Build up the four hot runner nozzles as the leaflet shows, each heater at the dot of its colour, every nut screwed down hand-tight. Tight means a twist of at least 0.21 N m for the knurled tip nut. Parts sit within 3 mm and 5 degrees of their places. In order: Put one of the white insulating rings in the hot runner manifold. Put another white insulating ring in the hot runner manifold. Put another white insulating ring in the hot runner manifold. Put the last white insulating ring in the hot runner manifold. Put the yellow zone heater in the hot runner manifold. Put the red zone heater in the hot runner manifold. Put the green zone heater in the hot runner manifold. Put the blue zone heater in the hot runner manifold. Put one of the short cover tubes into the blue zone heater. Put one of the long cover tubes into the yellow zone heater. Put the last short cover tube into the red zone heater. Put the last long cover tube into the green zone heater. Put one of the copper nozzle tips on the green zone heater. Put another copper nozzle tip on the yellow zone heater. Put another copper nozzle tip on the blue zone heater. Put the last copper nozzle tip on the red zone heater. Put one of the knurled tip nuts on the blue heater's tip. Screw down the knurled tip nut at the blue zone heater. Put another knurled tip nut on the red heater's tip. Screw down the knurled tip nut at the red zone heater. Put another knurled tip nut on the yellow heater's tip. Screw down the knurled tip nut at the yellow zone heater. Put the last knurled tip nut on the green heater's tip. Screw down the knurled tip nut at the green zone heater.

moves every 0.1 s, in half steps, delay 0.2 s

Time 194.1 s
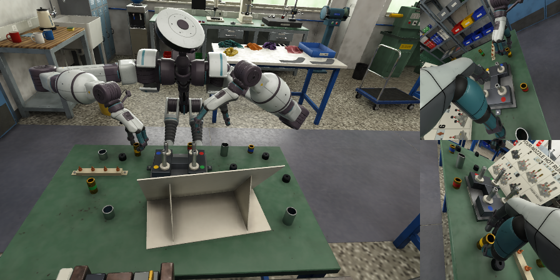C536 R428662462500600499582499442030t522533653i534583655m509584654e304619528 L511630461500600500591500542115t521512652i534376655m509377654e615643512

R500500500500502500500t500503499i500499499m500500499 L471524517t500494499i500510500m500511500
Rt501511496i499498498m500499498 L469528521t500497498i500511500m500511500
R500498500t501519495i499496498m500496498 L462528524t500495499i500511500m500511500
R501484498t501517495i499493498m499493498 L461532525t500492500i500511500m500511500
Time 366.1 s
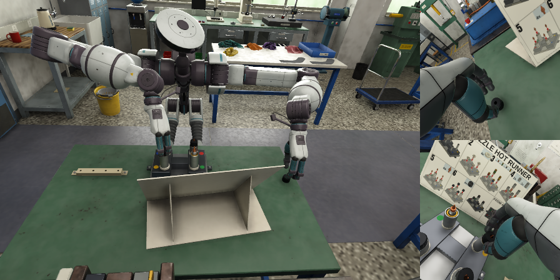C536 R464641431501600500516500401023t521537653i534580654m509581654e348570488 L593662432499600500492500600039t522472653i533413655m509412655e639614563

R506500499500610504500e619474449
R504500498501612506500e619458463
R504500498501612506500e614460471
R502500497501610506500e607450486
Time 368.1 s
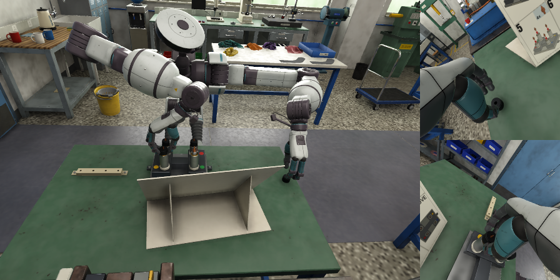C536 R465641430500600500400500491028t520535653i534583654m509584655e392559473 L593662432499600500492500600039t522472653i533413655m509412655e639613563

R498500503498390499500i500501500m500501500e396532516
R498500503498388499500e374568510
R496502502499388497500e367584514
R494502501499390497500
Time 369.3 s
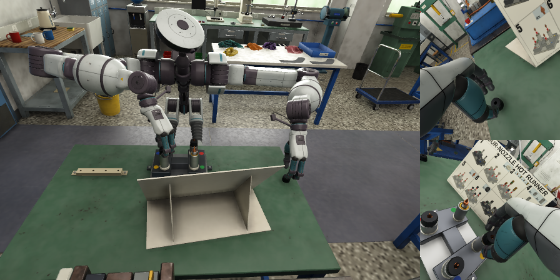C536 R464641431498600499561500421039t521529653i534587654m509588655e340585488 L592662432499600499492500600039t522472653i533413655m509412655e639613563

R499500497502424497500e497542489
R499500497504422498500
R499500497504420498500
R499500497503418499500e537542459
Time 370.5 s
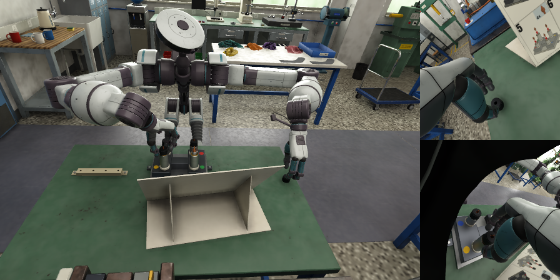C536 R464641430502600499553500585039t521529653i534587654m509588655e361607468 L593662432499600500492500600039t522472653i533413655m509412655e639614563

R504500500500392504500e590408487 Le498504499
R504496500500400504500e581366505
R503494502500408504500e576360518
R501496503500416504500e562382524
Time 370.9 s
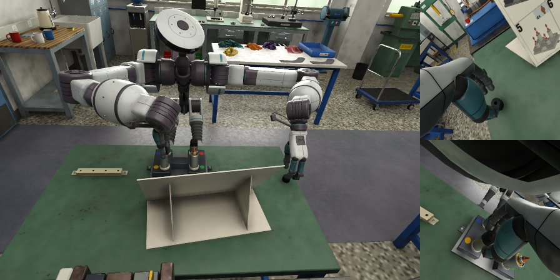C536 R465642429502600499479501598039t521529653i534587654m509588655e379597462 L593662432499600500492500600039t522472653i533413655m509412655e639614563

R499498502500430504500e546418521
R500498500498458503500
R500498500499484502500
R498500499
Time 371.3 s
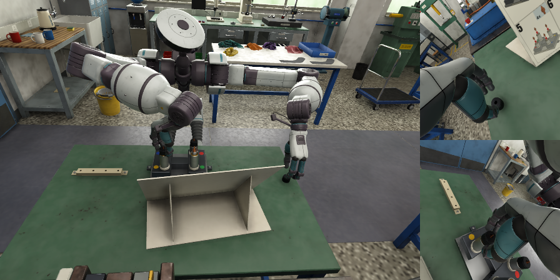C536 R465641430501600500432500573039t521529653i534587654m509588655e391574466 L593662432499600500492500600039t522472653i533413655m509412655e639614563

hold
hold
hold
Rt500504500i499497500m500496500
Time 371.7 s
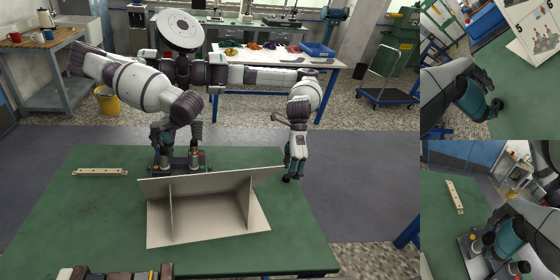C536 R465641430500600500430500571039t521529653i534587654m509588655e392573466 L592662432499600500492500600039t522472653i533413655m509412655e639614563

R500500500500502500500t500507500i499493500m500493500
Rt500510500i500491500m500490500
R500500500500502500500t500503500i500496500m500497500
Rt500502499i500500499m500499499
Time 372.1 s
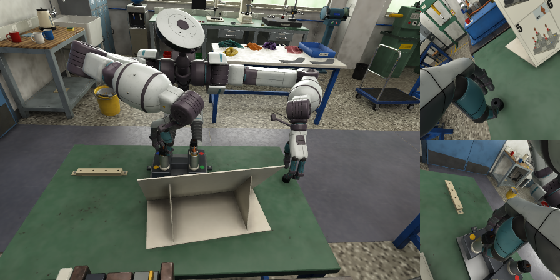C536 R465641430500600500430500572029t521533653i533583654m509583655e392573466 L593662432499600500492500600039t522472653i533413655m509412655e639614563

R501500498500506500500t501507498i499498499m500497498e501494503
R501502498500528500500t502514496i499495498m500494497e498494503
R499500497500554500500
R497500498500580500500t501512497i499492498m499492497e471504506
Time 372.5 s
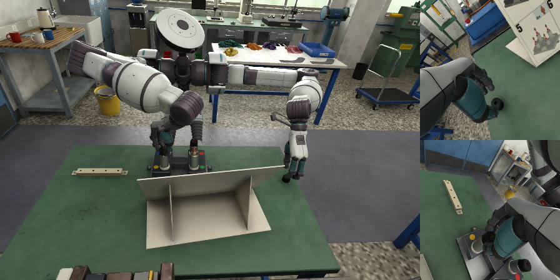C536 R465641430500600500433500574024t521537652i534582654m509581654e392573466 L593662432499600500492500600039t522472653i533413655m509412655e639614563

R497500498500600500500
R496500500499610497500e420534507
R496500500499612497500e394572505
R496500500500612496500e381588511
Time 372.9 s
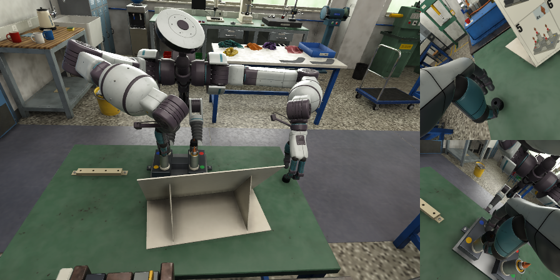C536 R464641430499600499486501599022t521538652i534581654m509581654e387573467 L593662432499600499492500600039t522472653i533413655m509412655e639614563

R497500501502612497500e380584523
R497500501500612496500
R497500501499612497500
R498500503499610497500
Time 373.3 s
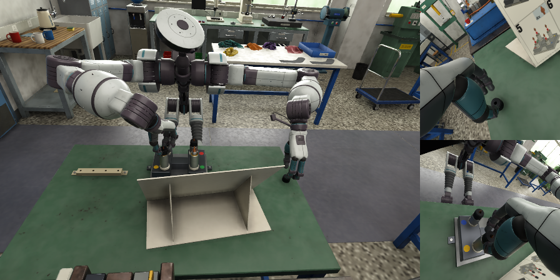C536 R464641430499600499560501580022t521538652i534580654m508580654e366587470 L592662432499600500492500600039t522472653i533413655m509412655e639614563

R498500503498610496500e411466572
R499500502498602496500
R499498502498592496500e451440564
R499500502498582496500
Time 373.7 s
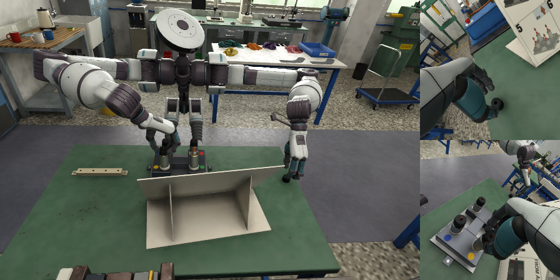C536 R464641430498600500599502516022t521538652i534580654m508580654e347586481 L592662432499600499492500600039t522472653i533413655m509412655e639614563

R501500503498572496500e486428550
R501500503497564498500
R502498501498562499500t501513497i499494499m500494499
R501500503497562501500e512452522
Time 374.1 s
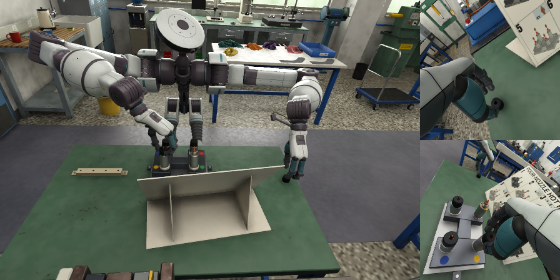C536 R464641430500600500592500461022t521537652i534580654m508580654e341573493 L593662432499600499492500600039t522472653i533413655m509412655e639614563

R501500503497562501500e509478508
R502500501497562501500e509500494
R502500501499566502500e514510481
R502502501499576502500e521530461
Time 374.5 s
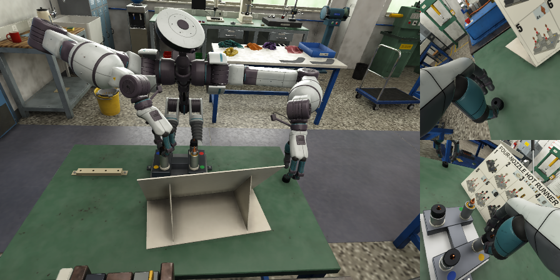C536 R464641431500600500567500426022t521538653i534580654m508580655e343563497 L593662432499600500492500600039t522472653i533413655m509412655e639614563

R503502499499586502500e534540445
R503502499499596502500e552556426
R504502500498604503500e573568411
R506502499498610503500e596544416
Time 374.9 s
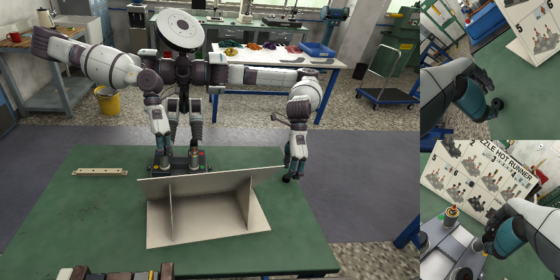C536 R464641431501600500518500402022t521537653i534580654m509580655e347568491 L593662432499600500492500600039t522472653i533413655m509412655e639614563

R506502499501612503500e613500435
R506500499502612504500e622464455
R504500498501610506500e616466464
R504502498501610506500e611458477
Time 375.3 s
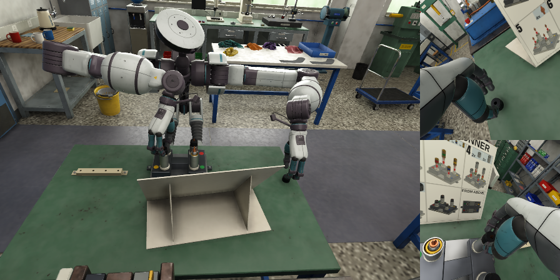C536 R465641431503600500445501417022t520537653i534580654m508580654e363576476 L592662432499600500492500600039t522472653i533413655m509412655e639614563

R502502497502610504500e607442493
R501500498502600504500e589442503
R501500498502582504500e575450508
R501500498501552503500e549464509
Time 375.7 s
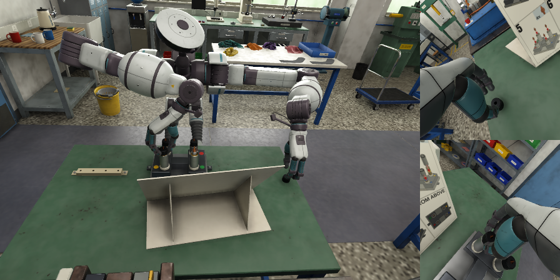C536 R465641430502600499402501479022t520537653i534580654m508580655e384567471 L592662432499600500492500600039t522472653i533413655m509412655e639614563

hold
hold
Rt503513496i499494498m500493497
Rt503511497i499495499m500494498
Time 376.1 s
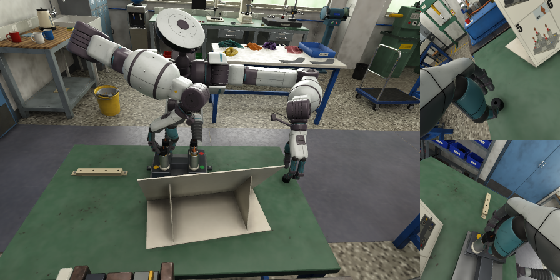C536 R465641430500600499400500510022t520537653i534580654m508580655e394559473 L593662432499600500492500600039t522472653i533413655m509412655e639614563

Rt501505499i500498499m500498499
Rt499500500i500501500m500500501
Rt500499500m500501500
R501500498500496500500t500499500i500501500m500501500
R500500500500476500500t500499500
R501500503500450500500t500498500i500502500m500502500
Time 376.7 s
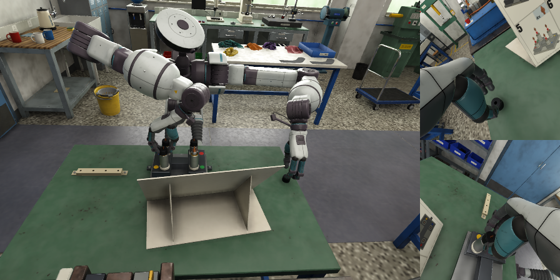C536 R465641430500600499400500509025t520536653i534581654m508582655e394559473 L593662432499600500492500600039t522472653i533413655m509412655e639614563

R500500504500424500500t500494500i500506500m500506499e457490516
R499500502500404500500t501494500i500506500m500507499
R498500503500392500500t501495500m500505499
R498500503501388498500i500501500m501501500e385554511
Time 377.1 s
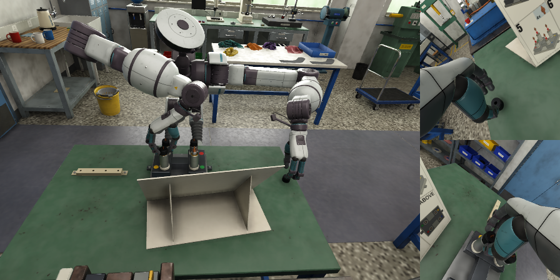C536 R465641430500600500402500478030t520533653i534584654m508585655e390559474 L593662432499600500492500600039t522472653i533413655m509412655e639614563

R498500503499388497500e367598503
R496502500499390497500e361614508
R494502499499390497500m500499500
R494502501499390497500e379572543
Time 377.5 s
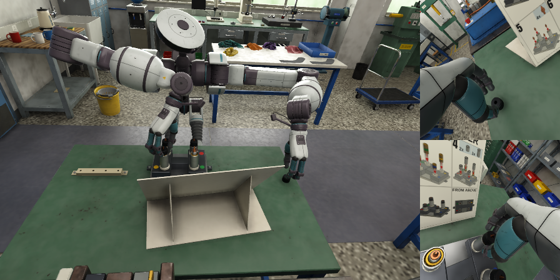C536 R465641431499600500446500416039t521529653i534588654m509589654e369568476 L593662432499600499492500600039t522472653i533413655m509412655e639614563

R496498502500394496500
R496498502500402496500e414554544
R497500498502410497500
R498502496502416497500e452544525
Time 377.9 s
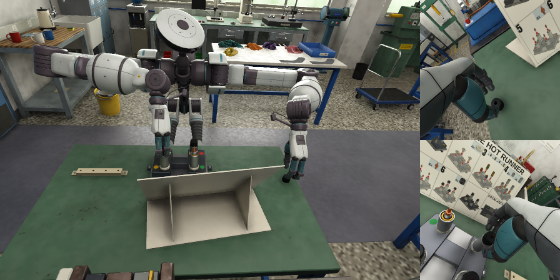C536 R464641431498600499519500402039t521529653i534588654m509588654e347583483 L593662432499600499492501600039t522472653i533413655m509412655e639614563

R498500496503418495500
R497500498503420495500
R497500498502422497500e494540494
R499502497502422497500
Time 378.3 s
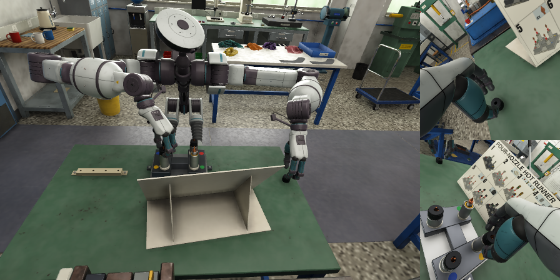C536 R464641431498600499572500431039t521529653i534588654m509588654e337592488 L593662432499600499492500600039t522472653i533413655m509412655e639614563

R502500497504418498500
R500502496503414499500e536542461
R500500496503408499500
R501500498504400500500
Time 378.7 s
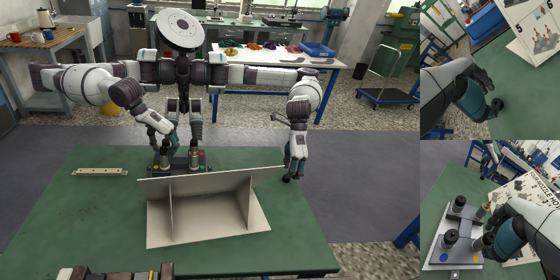C536 R464641431500600498598500480039t521529653i534588654m509588654e338600485 L592662432499600499492500600039t522472653i533413655m509412655e639613563

R504502498503392502500e589526435
R505502496503390502500
R504500498503390502500e608496439
R504498500502388504500e611488446
